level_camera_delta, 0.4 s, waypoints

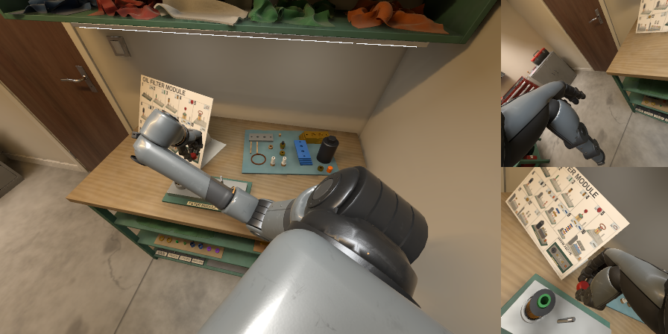R -208 465 477, -1 100 0, 19 0 98, 15, tips 17 31 123, 25 61 125, 6 63 125, -13 42 56. L -548 369 47, 0 100 0, 74 0 -67, 96, tips 17 13 122, 29 -106 123, 6 -107 125, -18 -107 121. Base. Head -48 48. Camera 623, 0 74 67, 100 0 0

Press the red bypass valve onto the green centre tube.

R448498466500500499485t505538481i498478490m500479490r500500501 L499499499 B500500500 E502500
